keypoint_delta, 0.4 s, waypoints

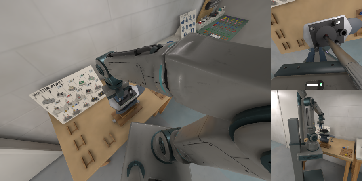R -87 421 245, 0 100 0, 82 0 58, 15. Base. Head 9 55. Camera 740, 0 82 58, 100 0 0

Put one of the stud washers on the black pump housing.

R501504500503499503496499497
